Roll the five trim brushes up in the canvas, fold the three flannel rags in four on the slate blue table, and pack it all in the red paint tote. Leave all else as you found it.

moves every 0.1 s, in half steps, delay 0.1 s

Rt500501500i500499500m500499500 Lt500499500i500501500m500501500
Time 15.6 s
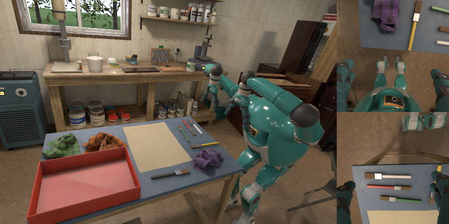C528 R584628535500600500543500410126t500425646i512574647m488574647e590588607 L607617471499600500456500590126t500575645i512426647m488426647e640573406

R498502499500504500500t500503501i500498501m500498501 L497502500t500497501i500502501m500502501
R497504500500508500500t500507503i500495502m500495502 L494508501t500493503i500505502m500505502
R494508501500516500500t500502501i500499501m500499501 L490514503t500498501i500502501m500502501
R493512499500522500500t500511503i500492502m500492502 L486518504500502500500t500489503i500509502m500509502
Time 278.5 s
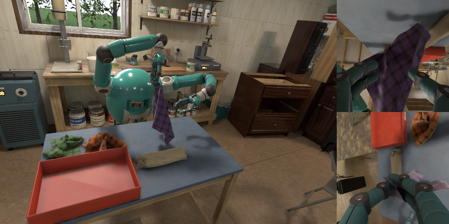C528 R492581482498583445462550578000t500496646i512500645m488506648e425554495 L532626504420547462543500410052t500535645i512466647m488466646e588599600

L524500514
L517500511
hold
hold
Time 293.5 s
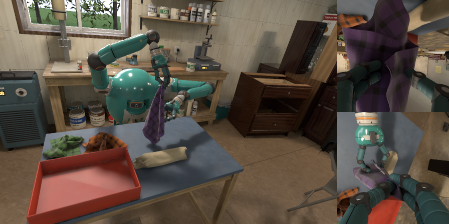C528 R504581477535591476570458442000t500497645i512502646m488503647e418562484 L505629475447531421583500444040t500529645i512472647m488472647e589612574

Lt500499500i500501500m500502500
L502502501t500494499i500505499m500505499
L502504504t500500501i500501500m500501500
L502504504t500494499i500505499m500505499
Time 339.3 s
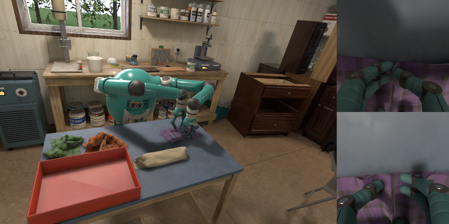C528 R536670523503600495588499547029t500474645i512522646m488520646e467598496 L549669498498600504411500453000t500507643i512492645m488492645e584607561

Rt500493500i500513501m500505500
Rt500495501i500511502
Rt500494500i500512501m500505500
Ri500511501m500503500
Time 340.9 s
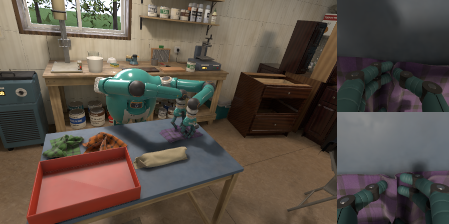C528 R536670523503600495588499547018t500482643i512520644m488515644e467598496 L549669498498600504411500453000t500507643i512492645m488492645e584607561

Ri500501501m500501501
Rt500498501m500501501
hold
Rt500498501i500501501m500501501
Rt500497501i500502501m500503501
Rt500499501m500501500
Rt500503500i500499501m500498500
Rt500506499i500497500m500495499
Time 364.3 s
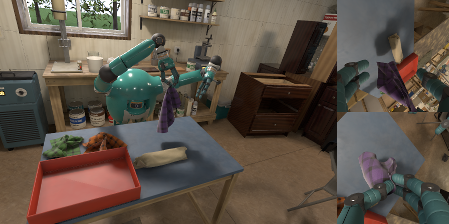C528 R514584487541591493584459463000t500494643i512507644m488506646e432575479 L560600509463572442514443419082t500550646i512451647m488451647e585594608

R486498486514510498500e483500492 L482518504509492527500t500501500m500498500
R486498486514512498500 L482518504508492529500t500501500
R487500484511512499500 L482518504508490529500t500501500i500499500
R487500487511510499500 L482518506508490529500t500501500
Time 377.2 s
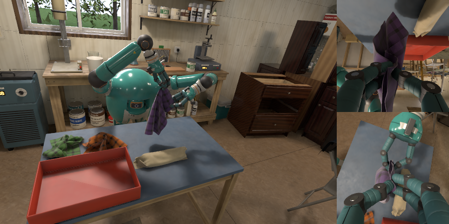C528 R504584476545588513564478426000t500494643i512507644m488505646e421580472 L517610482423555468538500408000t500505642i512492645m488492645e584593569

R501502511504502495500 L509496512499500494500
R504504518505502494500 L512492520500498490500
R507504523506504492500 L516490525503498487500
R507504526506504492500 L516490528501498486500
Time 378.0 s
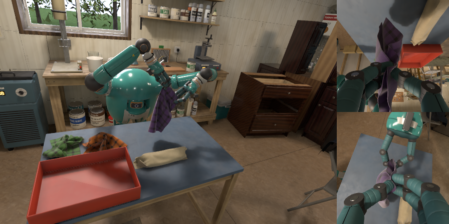C528 R506585485555582517558477422000t500494643i512507644m488505646e418585470 L523607491434567466541495409000t500505642i512492645m488492645e584589577

R507504526505502494500 L517490526501498486500
R507506526505502494500 L516488528503498487500
R507506526506502492500 L516488528503498487500
R507506526506504492500e490504497 L518490529501498486500
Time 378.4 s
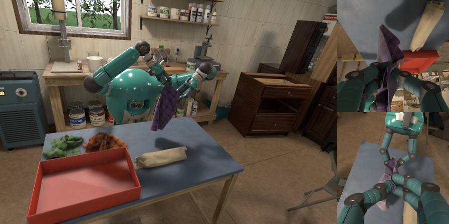C528 R508586491560578519555477420000t500494643i512506644m488505646e417587469 L527605497441574466542492409000t500505642i512492645m488492645e584588581

R507506526505504494500 L518490529501498486500e498492522
R507506526503502492500 L515488530503498487500e497488523
R509506527503502492500 L515490530503498487500
R507506526505502494500 L515492530501498486500
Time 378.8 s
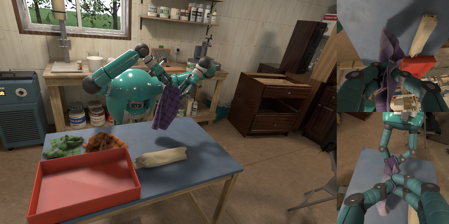C528 R510587497564574520552477418000t500494643i512506644m488505646e415588468 L530603504450580466542489410000t500505642i512492645m488492645e584586586

R507506526505502494500 L516492531501498486500
R509506525503502492500 L516490531503498487500
R510506526503502492500 L514490531503498487500
R510506526502500494500 L514492531503498487500
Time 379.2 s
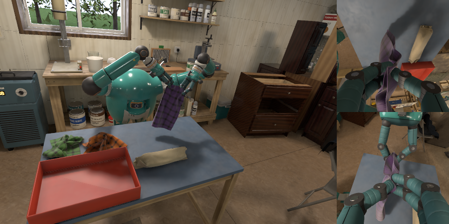C528 R512589504569569521549477416000t500494643i512506644m488505646e415590467 L534601511460585467542485411000t500505642i512492645m488492645e584585591

R510506526501500496500 L515492530503498487500
R509506527502502497500 L514492531504498488500
R507506526504502495500 L514492531503498487500
R509506525502500494500 L514492531501496488500
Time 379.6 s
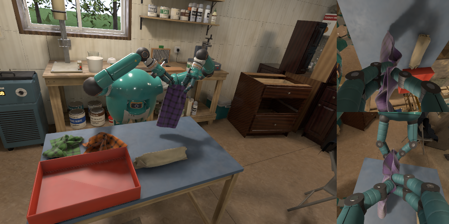C528 R514590509571567522548477415000t500494643i512506644m488505646e416590467 L537600518469589468542483411000t500505642i512492645m488492645e584585594

R509506525502500494500 L514494531501496488500
R510508526 L512494533504498488500e503508505
R510508526502502497500 L512492533504498488500e503508502
R510506526504502495500 L514494531503498490500
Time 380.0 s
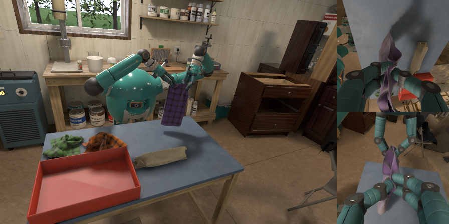C528 R515591514573565522547476415000t500494643i512506644m488505646e417590467 L540598524476592469543481412000t500505642i512492645m488492645e584586596

R509506525502502494500 L514494531501498488500
R507506526501500496500 L514494531501498488500
R507506526501500496500 L514492531503498490500
R510506526502502494500 L514492534503498490500
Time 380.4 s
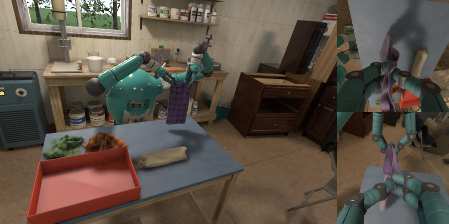C528 R518593521576561523545476414000t500494643i512506644m488505646e420590468 L544597532485594470543479412000t500505642i512492645m488492645e584587599

R510506526504502495500 L514494534504498488500
R509506527502500497500 L514494531504498488500
R509506525501500496500 L514494531503498490500
R509506525502502494500 L514494531501498488500
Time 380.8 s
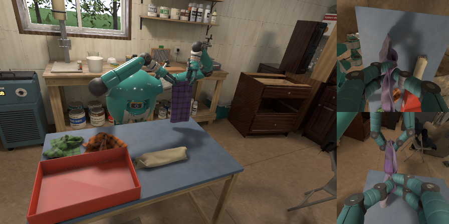C528 R520594526578558523544476413000t500494643i512506644m488505646e422590468 L546596538493596472542478412000t500505642i512492645m488492645e584587600

R509506525 L514494531501498488500
R505506519502500497500e505494504 L512494527502498491500
R503504512 L509496520502498494500
R499502504 Li500514494m500515493
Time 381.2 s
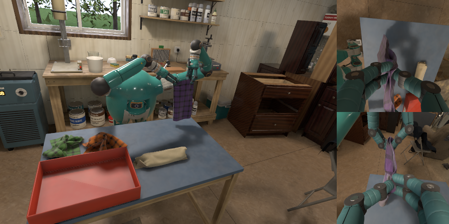C528 R522595531580555524543476413000t500494643i512506644m488505646e425589469 L549595545501596473542475412000t500504642i512492645m488491645e583587603

hold
hold
hold
hold
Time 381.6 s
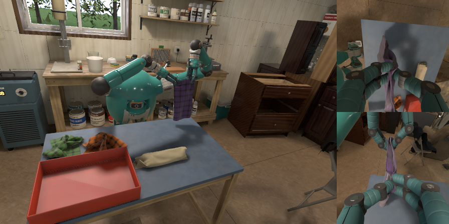C528 R522595531580555524543476413000t500494643i512506644m488505646e425589470 L549595545501596474542475412000t500505642i512492645m488491645e583587603

hold
hold
hold
hold
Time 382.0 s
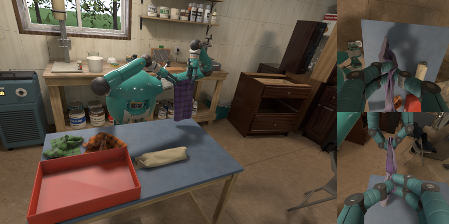C528 R522595531580555524543476413000t500494643i512506644m488505646e425589470 L549595545501596474542476412000t500505642i512492645m488491645e583587603

hold
hold
hold
hold
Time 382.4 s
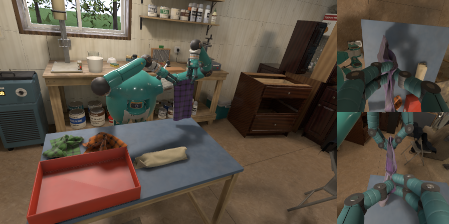C528 R522595531580555524543476413000t500494643i512506644m488505646e425589470 L549595545501596474542476412000t500505642i512492645m488491645e583587603

hold
hold
hold
hold
hold
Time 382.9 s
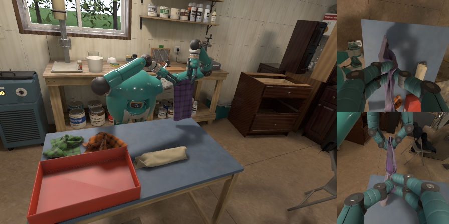C528 R522595531580555524543476413000t500494643i512506644m488505646e425589470 L549595545501596474542476412000t500505642i512492645m488491645e583587603

hold
hold
hold
R499508494 L504508498501500498500
R500518490502502501500 L505516494504500498500
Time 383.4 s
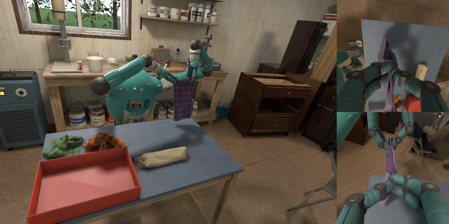C528 R522595531580555524543476413000t500494643i512506644m488505646e425590469 L549595545501596474542476412000t500505642i512492645m488491645e583588603

R501530486 L506528489504500498500
R504536482503500502500 L507538488505498497500
R507538478503500502500 L510540485505498497500
R510536472505500504500 L512538479504498498500
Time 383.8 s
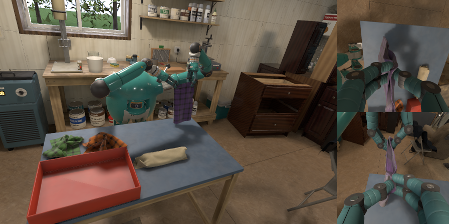C528 R523600529580555525542478412000t500494643i512506644m488505646e424593468 L550600543503597477541477412000t500505642i512492645m488491645e584588603

R510530467505500504500 L514534473506500499500
R512526466505500504500 L516530470506500502500
R513524464505500504500 L518526468506500502500
R513524464 L517524465504500501500
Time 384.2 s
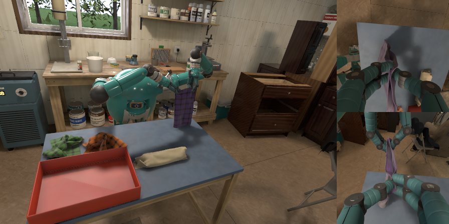C528 R526607523579555527543482412000t500494643i512506644m488505646e424601466 L553608537503598481542481411000t500505642i512493645m488491645e584589601

R511524463503500502500 L517524465503500502500
R513524462505502504500 L517524465503498502500
R514524463505502504500 L517524465504498501500
R513524464503500502500 L517524465504500501500
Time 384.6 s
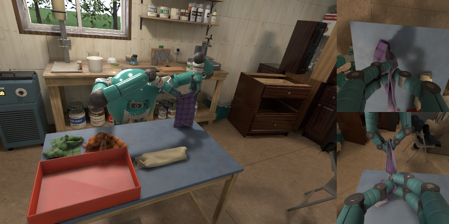C528 R529612516578556528543486411000t500494643i512506644m488505646e424607465 L556613530502599484542485411000t500505642i512493645m488491645e585590597

R514522463503500502500 L519524464503500502500
R514522463505500504500e495518496 L519524464505500504500
R513524464505500504500e497514498 L517524465506500502500
R513524462503500502500 L517524465504500501500
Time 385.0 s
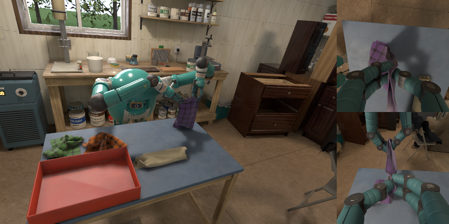C528 R533617509577556530543489411000t500494643i512507644m488505646e424611464 L560618523500599488542489410000t500505642i512493645m488491645e585590591

R514524463503500502500 L519524464503500502500e501500480
R514522463505500504500 L517524465503500502500e499496479
R513524464506500502500 L517524465504500501500
R513524464506500502500 L517526465504500501500
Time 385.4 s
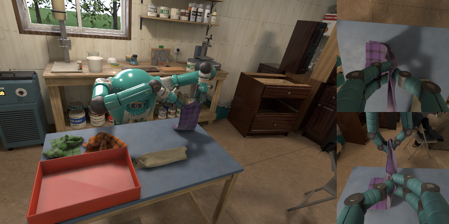C528 R536621502576557532544492410000t500494643i512507644m488505646e425613464 L563622516499600490542492410000t500505642i512493645m488491645e585590587

R513524464 L517526465503500502500
R513524464 L517526465502498501500
R512526466502500501500 L517528465
R512526466 L516528467502500501500
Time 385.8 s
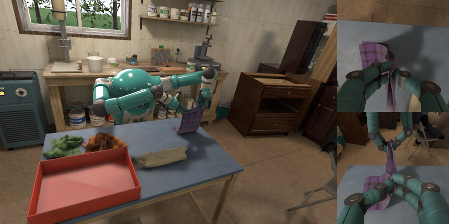C528 R539626495576556534544495410000t500494643i512507644m488505646e426618465 L566627509498600493543495410000t500505642i512493645m488491645e585591581

R514526466 L516528467
R514526466 L516528467
R513526467500500503500 L516528467500500500500
R512524469 L515526468
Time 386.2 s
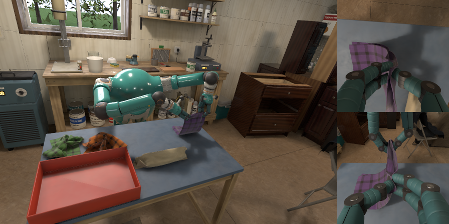C528 R543632488575556534544496410000t500494643i512507644m488505646e429623466 L570633501497600494543496410000t500505642i512493645m488492645e585593574

R508520473502502501500 L513522474
R505516481 L509516482
R503508490500500500500 L505508491
hold
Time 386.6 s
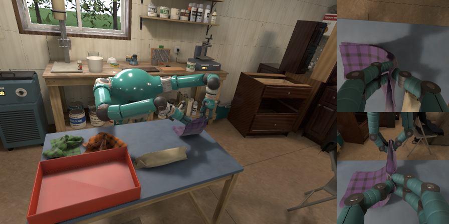C528 R545636483575557534543497410000t500494643i512507644m488505646e430625466 L572637497497600494542496410000t500505642i512493645m488491645e585594571

hold
hold
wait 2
R498504503498500503500 L498504506
R495512509492500507500 L496508512498500499500
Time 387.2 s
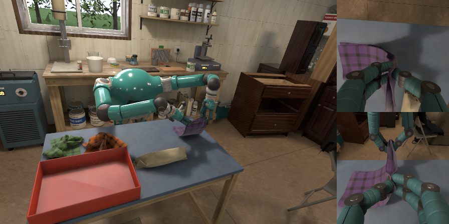C528 R545637483574558534544497410000t500494643i512507644m488505646e430625466 L572638497497600494542496410000t500505642i512493645m488491645e585594571

R492520517489502511500 L494514518497500498500
R491524521486502514500 L491520524494500498500
R490524525486502514500 L490522528492500497500
R488524528487502513500e503476500 L489520530492500497500
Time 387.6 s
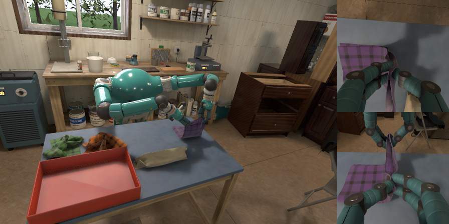C528 R544641487570566528543492410000t500494643i512507644m488505646e431622466 L570641500499600491542492410000t500505642i512493645m488491645e586595576

R485522529487502510500 L489518530492500497500
R485522529488500509500 L490518528494500498500
R485520532489500507500 L489518530494498498500
R485520532489502507500 L489518530494498498500
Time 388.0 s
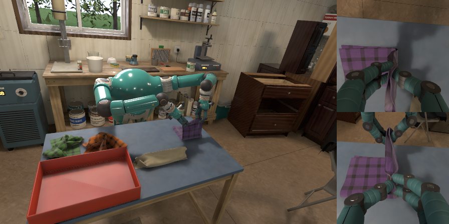C528 R541646494566572521543486411000t500494643i512507644m488505646e431618466 L567646507502599485542486410000t500505642i512493645m488491645e587596586

R484520530489502507500 L489518530494500498500
R485520529491502505500 L490518528495500496500
R486516524493500505500 L493514522497500498500
R488512518493500505500 L496510518496500499500
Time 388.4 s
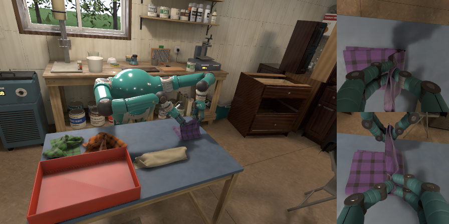C528 R538650499564575515542482411000t500494643i512506644m488506646e431617466 L565649512504598482542482411000t500505642i512493645m488491645e588597591

R493508509
hold
L502500501
hold
hold
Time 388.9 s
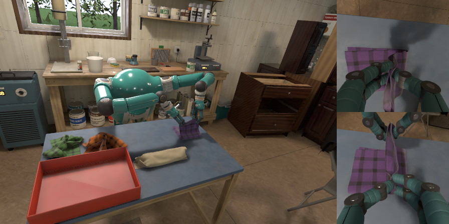C528 R537651501563576514543481412000t500494643i512506644m488506646e432616466 L564650513504598480542481411000t500505642i512493645m488491645e588597594

R496504505 L501502506
R493508512499500502500 L499506512
R489514520498500503500 L496510518498500499500
R487516523496500502500i500488494 L493514522497500498500
R487518526496502502500e500494500 L493516525497500498500
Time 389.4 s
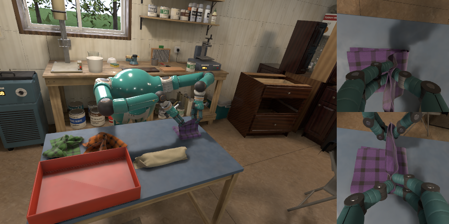C528 R536652503563577513543480412000t500494643i512506644m488506646e432617467 L563651515504598480542480411000t500505642i512493645m488491645e587597596

R487518526496502502500 L493516525497500498500
R487518526496500502500 L493514525497500498500
R486518527496500502500 L493516522
R486518527496500502500 L493516522497498500500
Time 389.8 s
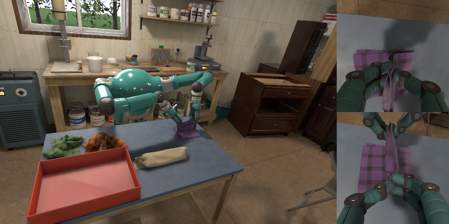C528 R534656510563577510542477412000t500494643i512506644m488506646e433616467 L560655521506597477541477412000t500505642i512493645m488491645e587597602

R487520526 L494518523
R487520526498500503500 L494518523498500499500
R487520523 L493518522
R489522524 L494520521
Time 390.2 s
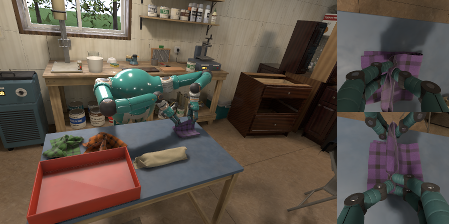C528 R532659514562578508542476413000t500494643i512506644m488506646e434618467 L559659525506597476541476412000t500505642i512493645m488491645e586597606

R489522524500500503500 L495520519
R489518520 L496516518
R492514514 L497510513
R494508508500502503500 L499506507
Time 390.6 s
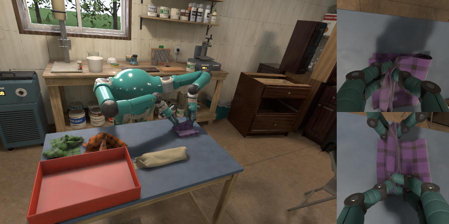C528 R530663519562578508542476413000t500494643i512507644m488506646e436620468 L557663529506597476541475412000t500505642i512493645m488491645e585597609

hold
hold
hold
R498502503t500514493i500489496m500485493 L502498504t500486493i500512495m500514494
R495502506502500504500t500506498i500496499m500494497 L501498506503500502500t500495498i500505498m500507497
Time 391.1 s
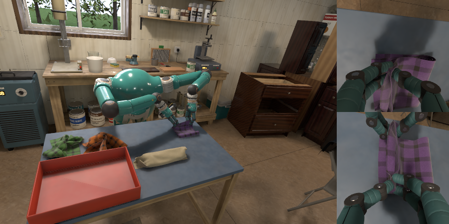C528 R529664520561579507542476412000t500494643i512506644m488506646e436620468 L556664529506597476541476412000t500505642i512493645m488491645e585597609

R495500506503500505500t500495502i500504502m500504500 L501498506t500505502i500497501m500499500
R495498506503500505500t500491502i500507502m500508500 L502498504504498501500t500511503i500493502m500495501
R496498505505498504500t500489502i500510501m500510500 L499498504504498501500t500513503i500491501m500493501
R498498506t500493502i500506501m500506501 L496500505504500501500t500508502i500494501
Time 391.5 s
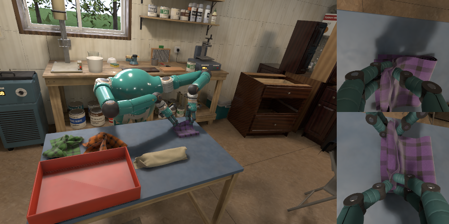C528 R529664521559580509542479412002t500490644i512510646m488509646e437620468 L557663531505597478542478412002t500509644i512490646m488490646e585597610

R498500506503500502500t500494500i500506500m500506500 L496500505503500502500t500506500i500495500m500494500
R498500506502500504500t500496500i500504500m500505500 L496500505503500502500
R496498505502500504500t500496500i500505500m500505500 L499500504504500501500t500504500i500495500m500496500
R496498505503500502500t500496500i500504500m500504500e502490501 L499500504504500501500t500503500m500496500
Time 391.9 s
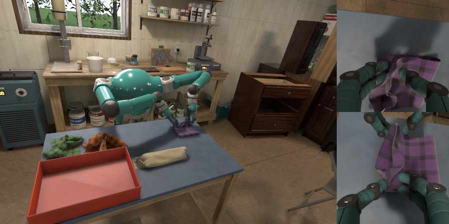C528 R528664522557581511543482412019t500481645i512517646m488517646e437620469 L556663532504598480542481411019t500519646i512483647m488483646e585597609

R499498504505502504500t500496500i500504500m500504500 L496498505503500502500t500504500i500495500m500495500
R499498504t500496500i500504500m500504500 L496498505503500502500
R498500506503500502500t500496500i500504500m500505500 L499500504504500501500t500505500i500495500m500496500
R496500505503500502500t500496500i500504500 L499500504506500502500m500497500
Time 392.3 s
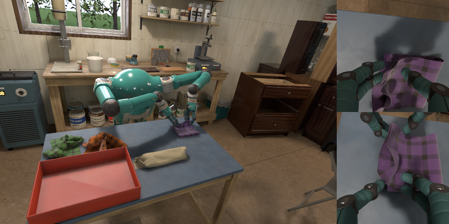C528 R527663523555582512543485411030t500476646i512523647m488523646e437618469 L555663533502599484543484411029t500523646i512477647m488477647e585597609

R498500503505500504500t500496500i500505500m500505500 L498500506t500505500i500495500m500495500
R498498503t500496500 L498500506503500502500
R496498505502500504500t500495500i500505500m500505500 L498500506503500502500t500505500i500495500m500495500
R496496505502500504500t500497500i500503500m500503500 L498498503503500502500
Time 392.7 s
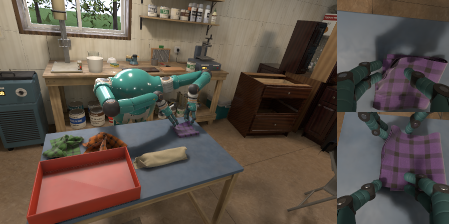C528 R527663524553583515543488411039t500471646i512528647m488528647e438618469 L555663534501599487543488410039t500529646i512472647m488472647e585597609

R496488502502500504500t500498500 L499488502
R491476498501500506500 L502476501503500500500
R487460494499500507500 L503462502504500501500
R483450492500502510500 L502452501
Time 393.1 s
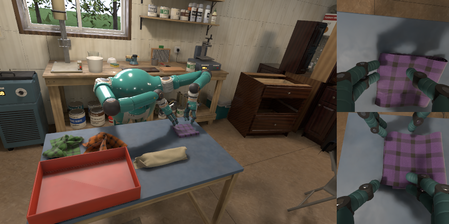C528 R525661524551585515544490410044t500469646i512530647m488530647e438616469 L555660535500599488543489410045t500532646i512469647m488470647e585597608

R482446491499502512500 L503448500502500501500
R482446491499500512500 L504450501503500502500
R485456493498500509500 L503460500
R488468496498500506500 L502472501
